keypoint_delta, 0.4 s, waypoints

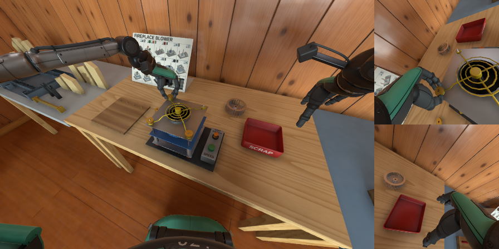R 349 261 275, 0 100 0, 63 0 78, 96, tips 15 -12 123, 21 106 124, 4 106 125, -13 107 122, -28 104 102. L -76 314 440, -1 100 1, -87 0 -50, 18, tips 14 -30 124, 25 -63 126, 6 -62 125, -9 -40 59, -21 -40 54. Base. Head 4 41. Camera 481, -1 75 66, 100 1 0

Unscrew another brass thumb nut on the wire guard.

R500500500 L500499500526500497477500503t503484496i497510497m500506498r500500499l500499498 B500500500
